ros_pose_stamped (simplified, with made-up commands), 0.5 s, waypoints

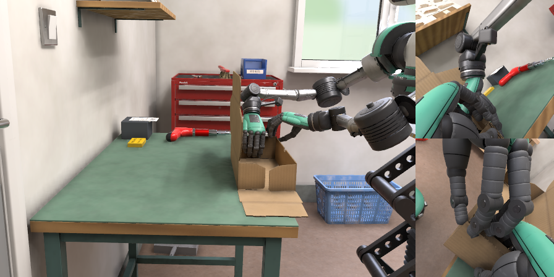R 521 -134 801, 1 0 -100, -13 99 -1, 5, tips 15 35 124, 21 56 124, 4 55 124, -13 53 121, -27 55 110. L 458 -136 860, 55 -29 -78, -68 39 -62, 16, tips 18 -34 123, 21 -60 125, 4 -69 123, -12 -59 122, -28 -60 109. Base. Camera 624 1189 1152, 5 -97 -22, -100 -6 2
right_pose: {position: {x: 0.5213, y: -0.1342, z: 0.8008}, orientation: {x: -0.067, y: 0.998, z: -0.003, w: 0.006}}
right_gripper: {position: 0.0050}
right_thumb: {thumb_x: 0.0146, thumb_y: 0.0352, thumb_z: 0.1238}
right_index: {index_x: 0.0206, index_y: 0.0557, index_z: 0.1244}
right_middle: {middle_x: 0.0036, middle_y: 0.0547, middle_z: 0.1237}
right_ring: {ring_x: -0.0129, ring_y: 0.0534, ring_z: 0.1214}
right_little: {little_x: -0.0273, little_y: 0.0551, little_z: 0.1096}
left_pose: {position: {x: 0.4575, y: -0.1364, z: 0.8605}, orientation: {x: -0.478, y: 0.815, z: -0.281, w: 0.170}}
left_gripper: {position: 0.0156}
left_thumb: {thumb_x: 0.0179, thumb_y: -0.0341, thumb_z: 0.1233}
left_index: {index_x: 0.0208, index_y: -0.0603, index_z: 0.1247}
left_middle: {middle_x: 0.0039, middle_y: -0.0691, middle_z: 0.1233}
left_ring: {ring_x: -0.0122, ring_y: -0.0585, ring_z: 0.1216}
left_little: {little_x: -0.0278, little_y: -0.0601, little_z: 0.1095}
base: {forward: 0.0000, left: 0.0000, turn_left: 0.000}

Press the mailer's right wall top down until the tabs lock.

right_pose: {position: {x: 0.5226, y: -0.1353, z: 0.8030}, orientation: {x: -0.066, y: 0.998, z: -0.003, w: 0.002}}
right_gripper: {position: 0.0000}
right_thumb: {thumb_x: 0.0183, thumb_y: 0.0459, thumb_z: 0.1199}
right_index: {index_x: 0.0205, index_y: 0.0521, index_z: 0.1231}
right_middle: {middle_x: 0.0038, middle_y: 0.0523, middle_z: 0.1228}
right_ring: {ring_x: -0.0120, ring_y: 0.0514, ring_z: 0.1210}
right_little: {little_x: -0.0272, little_y: 0.0550, little_z: 0.1096}
left_pose: {position: {x: 0.4648, y: -0.1350, z: 0.8676}, orientation: {x: -0.485, y: 0.818, z: -0.266, w: 0.160}}
left_gripper: {position: 0.0008}
left_thumb: {thumb_x: 0.0155, thumb_y: -0.0377, thumb_z: 0.1221}
left_index: {index_x: 0.0207, index_y: -0.0592, index_z: 0.1244}
left_middle: {middle_x: 0.0040, middle_y: -0.0622, middle_z: 0.1247}
left_ring: {ring_x: -0.0123, ring_y: -0.0585, ring_z: 0.1216}
left_little: {little_x: -0.0277, little_y: -0.0600, little_z: 0.1095}
base: {forward: 0.0001, left: 0.0000, turn_left: 0.000}
